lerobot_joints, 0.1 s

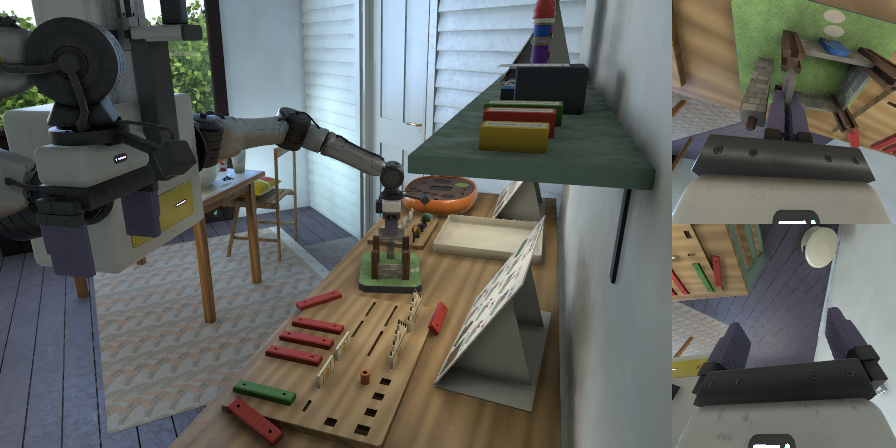R joints 16 119 3 125 125 -89 31, 312 -413 501, 0 0 -100, 0 -100 0, 94. L joints 73 81 -99 74 95 -64 1, 411 671 129, 0 0 -100, 16 -99 0, 5. Torso joints 555. Base. Camera 664 -821 690, -26 91 -34, 96 27 -2
{"right_j1.pos": 15.7, "right_j2.pos": 119.4, "right_j3.pos": 3.0, "right_j4.pos": 124.7, "right_j5.pos": 124.5, "right_j6.pos": -89.4, "right_j7.pos": 31.2, "right_grip.pos": 100, "left_j1.pos": 72.8, "left_j2.pos": 80.9, "left_j3.pos": -99.3, "left_j4.pos": 73.7, "left_j5.pos": 95.4, "left_j6.pos": -64.0, "left_j7.pos": 1.1, "left_grip.pos": 5, "t1.pos": 554.9, "forward.pos": 0.0, "left.pos": 0.0, "turn_left.pos": 0.0}

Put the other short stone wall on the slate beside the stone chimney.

{"right_j1.pos": 15.7, "right_j2.pos": 119.4, "right_j3.pos": 3.0, "right_j4.pos": 124.7, "right_j5.pos": 124.6, "right_j6.pos": -89.4, "right_j7.pos": 31.2, "right_grip.pos": 100, "left_j1.pos": 71.9, "left_j2.pos": 80.3, "left_j3.pos": -99.4, "left_j4.pos": 73.0, "left_j5.pos": 95.7, "left_j6.pos": -63.0, "left_j7.pos": 0.8, "left_grip.pos": 23, "t1.pos": 554.9, "forward.pos": -0.1, "left.pos": 0.0, "turn_left.pos": 0.0}
